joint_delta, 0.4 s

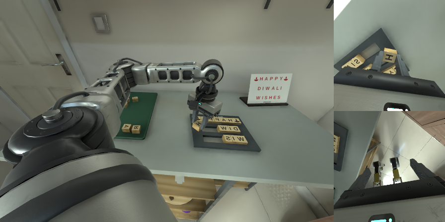R joints 103 36 -80 108 -74 104 -105, 386 -116 184, 0 0 -100, 0 -100 0, 110. L joints 87 60 -81 114 -89 97 -126, 400 249 75, 0 0 -100, 0 100 0, 33. Torso joints 344. Base. Head 52 37. Camera 93 68 391, 49 63 -61, 79 -62 0

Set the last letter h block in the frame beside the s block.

R501499501499502501500500 L513348473404488482185487 T499 B500500500
